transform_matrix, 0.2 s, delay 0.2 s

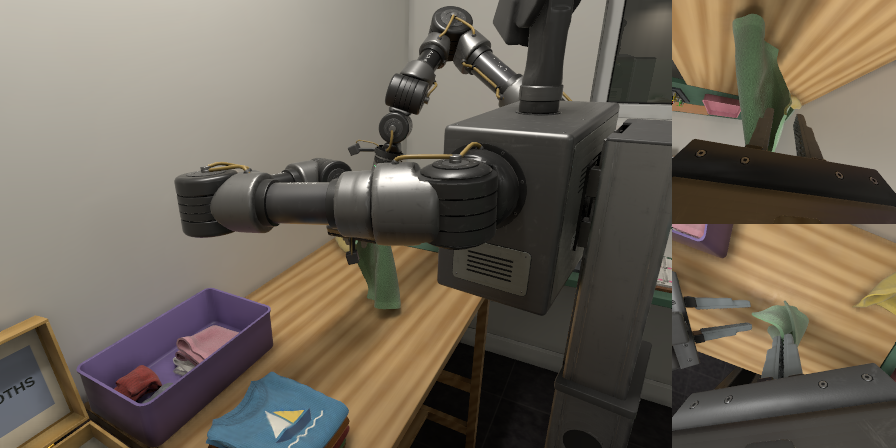R 434 -82 282, 19 16 -97, 64 -77 0, 3. L 431 1 223, 39 -61 -69, 90 42 14, 29. Base. Camera -161 784 662, 59 -71 -37, -78 -63 -4
right matrix: 0.742 0.642 0.193 0.434 0.621 -0.767 0.164 -0.082 0.253 -0.001 -0.967 0.282; gripper: 0.003
left matrix: -0.209 0.898 0.389 0.431 0.674 0.420 -0.608 0.001 -0.708 0.135 -0.693 0.223; gripper: 0.029
base: 0.000 0.000 0.000

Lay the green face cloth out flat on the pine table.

right matrix: 0.741 0.643 0.193 0.434 0.622 -0.766 0.163 -0.081 0.253 -0.001 -0.968 0.282; gripper: 0.004
left matrix: -0.208 0.898 0.387 0.440 0.675 0.418 -0.608 -0.011 -0.708 0.135 -0.693 0.205; gripper: 0.026
